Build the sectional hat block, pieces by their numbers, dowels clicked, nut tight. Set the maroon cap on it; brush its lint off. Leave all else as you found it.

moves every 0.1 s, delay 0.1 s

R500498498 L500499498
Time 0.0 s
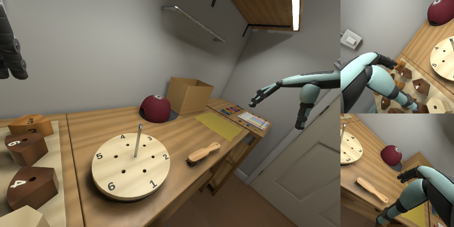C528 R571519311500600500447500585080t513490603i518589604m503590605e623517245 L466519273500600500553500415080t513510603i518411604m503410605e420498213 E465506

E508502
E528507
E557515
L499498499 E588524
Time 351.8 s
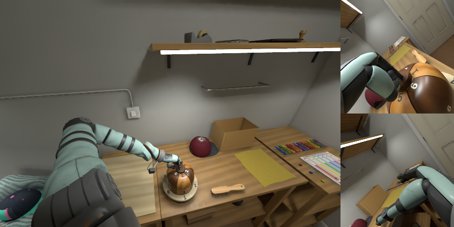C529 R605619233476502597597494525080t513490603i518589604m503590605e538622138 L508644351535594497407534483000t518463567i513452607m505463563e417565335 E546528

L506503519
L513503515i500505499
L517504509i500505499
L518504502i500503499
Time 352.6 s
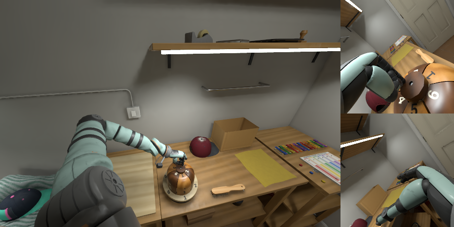C529 R605619233476502597597494524080t513490603i518589604m503590605e538622138 L517644355534594497407533483000t518464568i515464603m505463563e425567340 E546528

L494504482i498496501
L488504487i498496501
L483504492i499498500
L481503500i499499500
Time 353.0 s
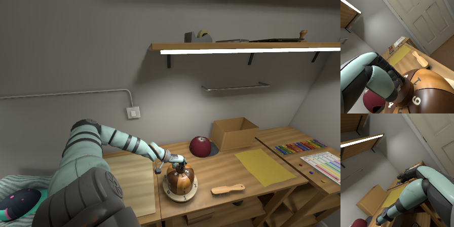C529 R605619233476502597597494525080t513490603i518589604m503590605e537622138 L515644348534594497407533483000t518463567i514459605m505463563e419569336 E546528

L482503507
L486503514
L491503519
L500503519i499500500
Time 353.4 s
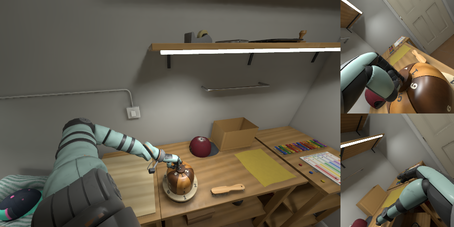C529 R605619233476502597597494524080t513490603i518589604m503590605e538622139 L508644351534594497407534483000t518463567i514459605m505463563e417566335 E546528

L507503518i499500500
L512503514i499500500
L516504509i499500500
L518504502
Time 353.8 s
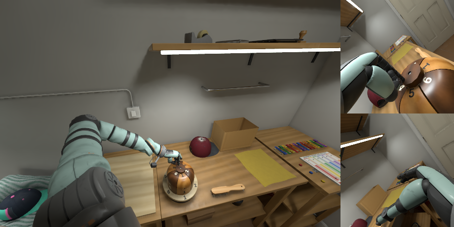C529 R605619233476502597597494524080t513490603i518589604m503590605e538622139 L511644357534594497407533483000t518463567i515461604m505463563e421565338 E546528

L517504496i499498501
L513504489
L508504483i498496501
L500504481i498495502
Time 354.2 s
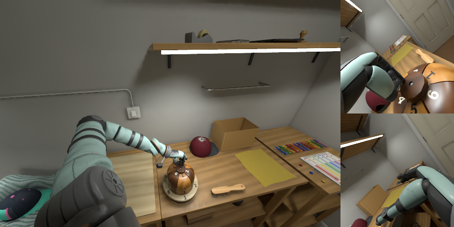C529 R605619233476502597597494524080t513490603i518589604m503590605e538622138 L517644355534594497407533483000t518463567i515463603m505463563e424567340 E546528

L493504482
L488504487i499498501
L484504492i499499500
L482504500i499500500
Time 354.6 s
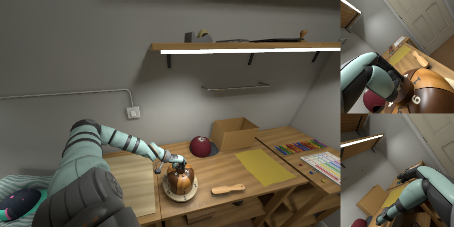C529 R605619233476502597597494525080t513490603i518589604m503590605e538622138 L515644348534594497407533483000t518463567i514455606m505463563e419569336 E546528

L482503507
L486502513i500503499
L492503518i501509498
L500503520i501511497
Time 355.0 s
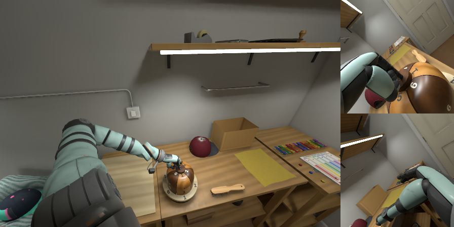C529 R605619233476502597597494525080t513490603i518589604m503590605e537622138 L508644351534594497407534483000t518463567i513451607m505463563e416567335 E546528

L506503519i501511497
L512504515
L516504510
L517504502i500501499
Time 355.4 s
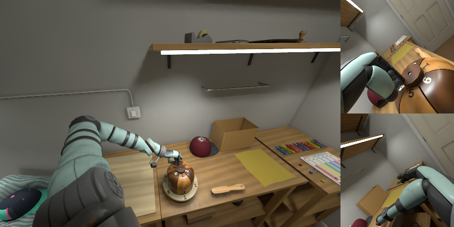C529 R605619233476502597597494524080t513490603i518589604m503590605e538622139 L511644357535594497407534483000t518463567i515463603m505463563e421566338 E546528

L517505495i499500500
L513505488i499499501
L507505482i499496502
L500505481
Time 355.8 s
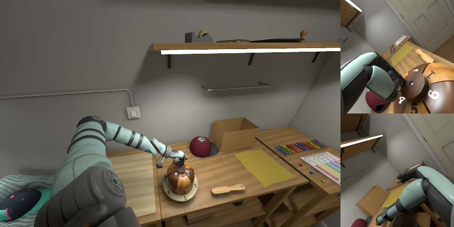C529 R605619233476502597597494524080t513490603i518589604m503590605e538622138 L517644355534594497407533483000t518463567i516467602m505463563e424568339 E546528

L494505482i499496501
L489505486i499497501
L485504491i499497501
L482504499i499498501
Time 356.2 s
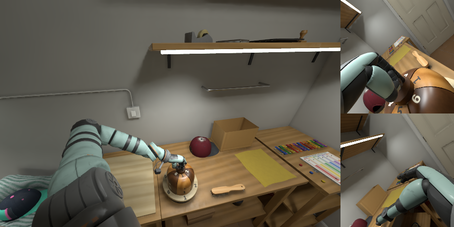C529 R605619233476502597597494525080t513490603i518589604m503590605e538622138 L515644348534594497407533483000t518463567i515461604m505463563e419569336 E546528

L483504506i499500500
L488503506
Li500503499
hold
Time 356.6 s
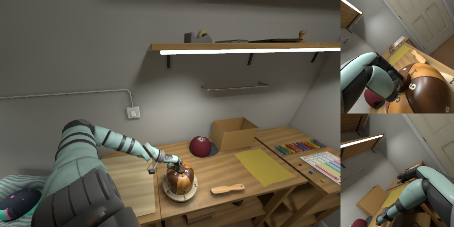C529 R605619233476502597597494525080t513490603i518589604m503590605e537622139 L508644349534594497407533483000t518463567i513453606m505463563e415568334 E546528

Li500505499
Li501507498
Li501507498
L499502501
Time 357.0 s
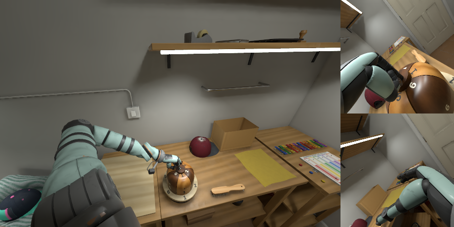C529 R605619233476502597597494524080t513490603i518589604m503590605e537622138 L508644349534594497407533483000t518463567i513454606m505463563e415568334 E546528

L500495502499496503500
L502488503499491507500i501508497
L506485502499486510500i501506498
L509486502498481513500i500501500
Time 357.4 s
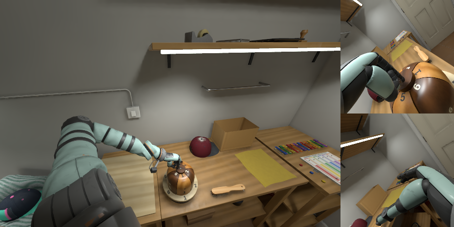C529 R605619232476502597597494524080t513490603i518589604m503590605e538622137 L509641350528596499407527474000t518463567i515462604m505463563e416564334 E546528

L510487502497479514500
L509487502498479515500i500498501
L507489502498482513500e517502511
L505491502499486510500
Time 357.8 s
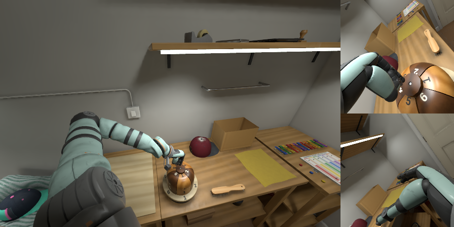C529 R605620233476502597597494524080t513490603i518589604m503590605e537622138 L512637351507600501417506445000t518463567i515461604m505463563e421562338 E546528

L503495502500492506500
hold
hold
L500498499
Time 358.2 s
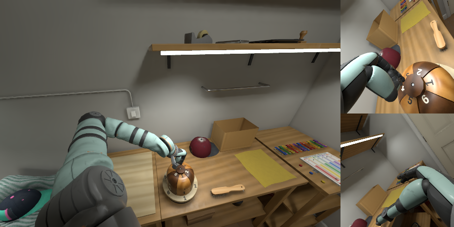C529 R605620233476502597597494524080t513490603i518589604m503590605e537623138 L513636352500600500422500437000t518463567i515460604m505463563e426564340 E546528

Li500499500
Lt499500507i499492502m500500503
Lt498507525i499476504m499496519
Lt496528536i501463503m498476537
Lt496543530i503462499m498456538
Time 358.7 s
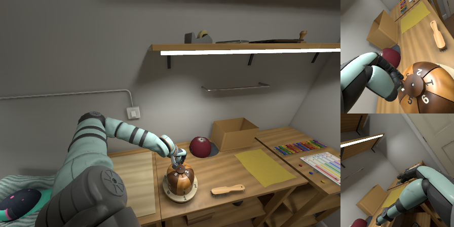C529 R605620233476502597597494524080t513490603i518589604m503590605e537622138 L513636352500600501422500437000t517464581i514447608m504463573e426564341 E546528

Lt497540515i501471496m499455525
Lt498527501i503483496m500466508
Lm500482500
Lm500492499
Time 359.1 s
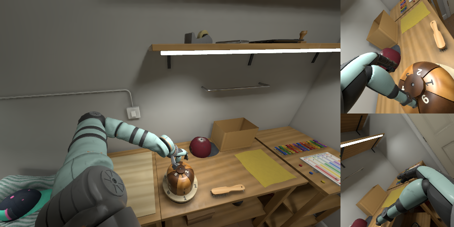C529 R605620233476502597597494525080t513490603i518589604m503590605e537622138 L513636352500600501422500437080t513507604i517413605m503416606e426564341 E546528

hold
hold
L500504499t500494501i500503501m500503500
L500509499t500491501i500509501m500508500
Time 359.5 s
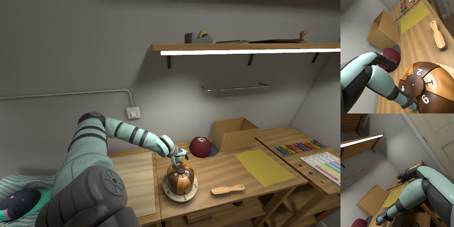C529 R605620233476502597597494524080t513490603i518589604m503590605e537622138 L513636352500600501422500437080t512510603i518412605m503411605e426564341 E546528

L500511499499500500500i500512501m500512500
L500511499t500494500m500511500
L500511499t500495500m500505500
L500511498i500498499m500503500
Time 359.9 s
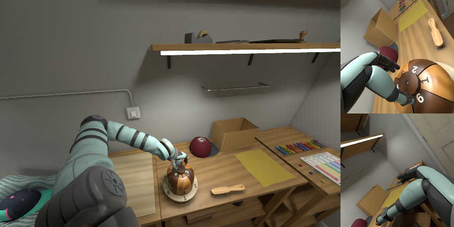C529 R605620233476502597597494524080t513490603i518589604m503590605e537622138 L513641351500600499422500437064t513500604i518425606m503423605e426568341 E546528

L501511499t500496500
L500510500t500490500i500504500m500505500
L500505499t500498500i500499500m500501500
Lt500502500i500501499
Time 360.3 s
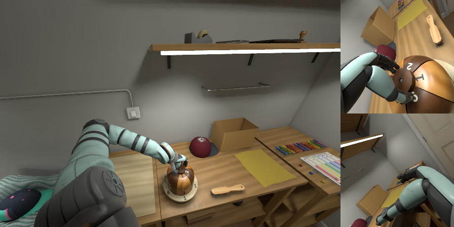C529 R605620233476502597597494524080t513490603i518589604m503590605e537622138 L513646351500600499422500437055t513493605i518425606m503426605e427572341 E546528

Lm500498500
Lt500497500m500503500
Li500505500m500505500
Li500506500
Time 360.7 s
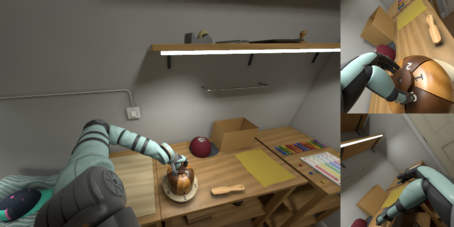C529 R605620233476502597597494524080t513490603i518589604m503590605e537622138 L513647351500600500422500437056t513495605i518425605m503426605e427572341 E546528

Lt500496500i500506500m500505500
Lt500501500i500505500m500505500
Li500506500m500502500
Lt500493500i500504500m500502500
Lt501477497i499514499m500507499
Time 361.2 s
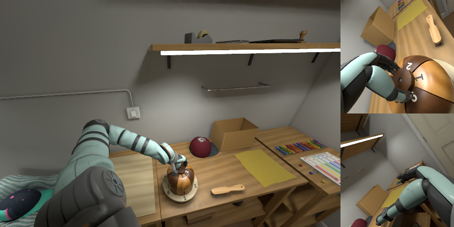C529 R605620233476502597597494524080t513490603i518589604m503590605e537622138 L513647351500600500422500437049t513493605i518431605m503431605e427572341 E546528

Lt503463490i499522495m500512497
Lt504460487i499526493m500514496
Lt505460486i499528492m501516495
Lm501516496
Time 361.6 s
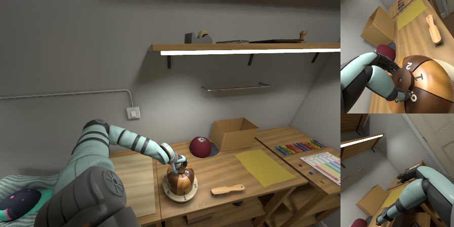C529 R605620233476502597597494524080t513490603i518589604m503590605e537623138 L513647351500600500422500437044t512489604i518433605m503432605e427572341 E546528

hold
Lt504463488i499526493m501515496
Lt503470492i499521495m501512497
L500499500500501501500t503471493m501511498
L500499500500507500500i499521496
L500498500500514500500
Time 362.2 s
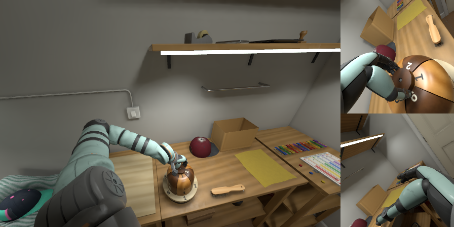C529 R605620233476502597597494524080t513490603i518589604m503590605e537622138 L513647351500600500421499439044t513490605i518433605m503433605e427572341 E546528

L500499499500521500500
L500499499500527500500
L500499498499530500500t501469492i500522495m501512497
L500499498499530500500t500465490i500525494m502513497
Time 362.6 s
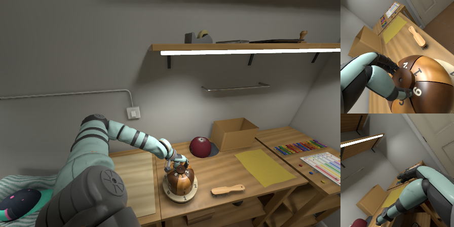C529 R605620233476502597597494524080t513490603i518589604m503590605e537622138 L513647351499600499405499470044t516489605i517432605m502433605e427567341 E546528

L499499498500530500500t499462487i500527492m502514496
L499499499501529500500t501460486i499528492m502515496
L500499499501525500500t500464489i499526493m501514496
L499498499500520500500t501460486i500528492m501515496
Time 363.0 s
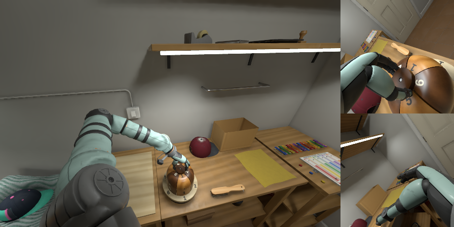C529 R605620233476502597597494524080t513490603i518589604m503590605e537623138 L512647351500600500401500512043t514489604i517433605m503433605e431562343 E546528

L499498499500512500500t500460486
hold
hold
hold
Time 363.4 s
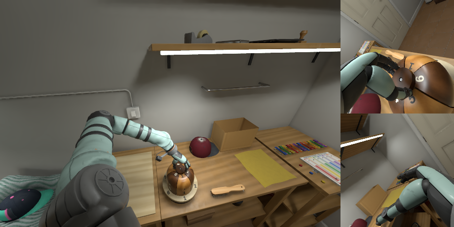C529 R605620233476502597597494525080t513490603i518589604m503590605e537622138 L512647351500600500403500526043t515489604i518433605m502433605e432564343 E546528

L499498498500506500500
L499498498500511500500
L499499498500516500500
L499498498500520500500t498461486m502515496
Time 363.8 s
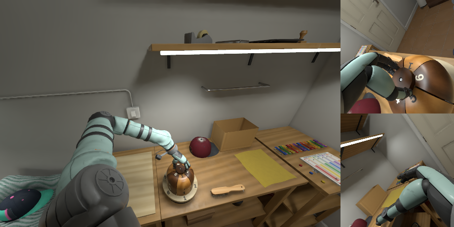C529 R605620233476502597597494525080t513490603i518589604m503590605e537622138 L512647351500600500407500536043t515489604i518433605m502433605e432565344 E546528

L499498498500519500500
L499498498500515500500
L498498498500509500500
hold
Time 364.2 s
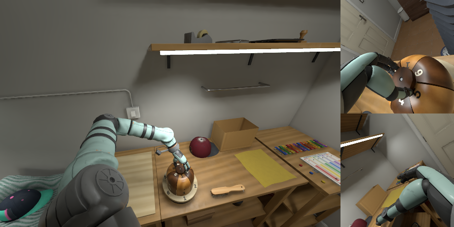C529 R605620232476502597597494525080t513490603i518589604m503590605e537622138 L512647351500600499417500556042t515488604i518433605m502434605e434569344 E546528

hold
Lt496461486i499529492
hold
L498498497500506501500
L498498498500510501500
L498498498500511500500
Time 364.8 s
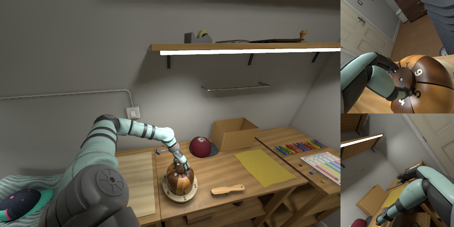C529 R605620232476502597597494525080t513490603i518589604m503590605e537622138 L512647351500600499419500559042t515488604i516433605m502434605e435569345 E546528

L497498497500511500500t495461486m503514496
L497498497500508500500
hold
hold
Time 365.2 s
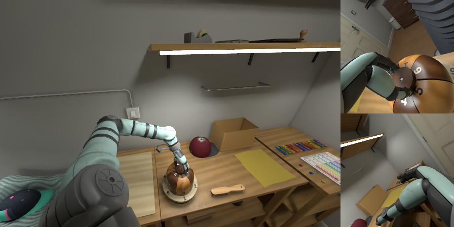C529 R605620232476502597597494525080t513490603i518589604m503590605e536622138 L512647351500600499427501568042t515488604i516432605m502434605e437571345 E546528

Lt497471492i501523495m502510497
Lt497489498i501508499m501504499
Lt500501500i500499500m500499500
Lt500501500i500499500
Lt500502500i500499500m501498500
L498499498t500502500i500498500m501498500
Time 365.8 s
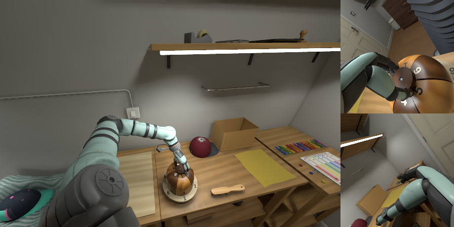C529 R605620232476502597597494525080t513490603i518589604m503590605e537622138 L512647351500600499427501569046t515490604i516430605m501432605e437571345 E546528

Lt500506500i500495500m501496500
Lt499509500i501489500m501491500
Lt498506500i501493500m502491500
Li501497500m501496500
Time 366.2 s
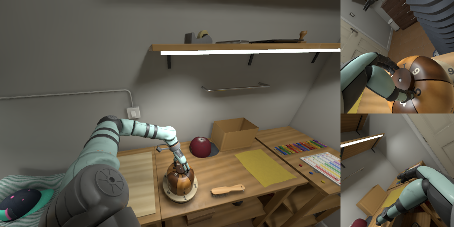C529 R605620233476502597597494524080t513490603i518589604m503590605e537623138 L512647351500600499428500569056t515495604i516425605m502427606e438571346 E546528

L500497499t499500500i501503500m501501500
L500488499t499499500
L500479499
L500476499
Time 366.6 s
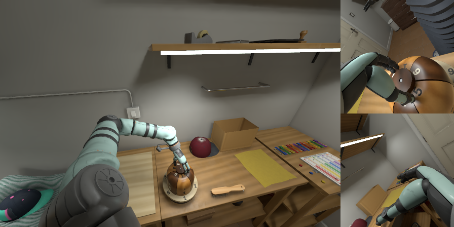C529 R605620233476502597597494525080t513490603i518589604m503590605e537622138 L512645351500600499428500569062t513498604i517423605m503423606e437570345 E546528

L500478500
L500487499
L500495499
hold
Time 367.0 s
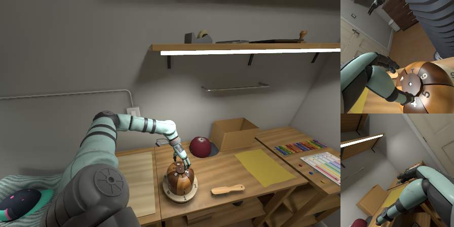C529 R605620233476502597597494525080t513490603i518589604m503590605e537623138 L512637351500600499428500569061t513497604i518424605m503424606e436565345 E546528

hold
L500500500501496500500
L501502499501491500500e497494499
L501502499500489500500
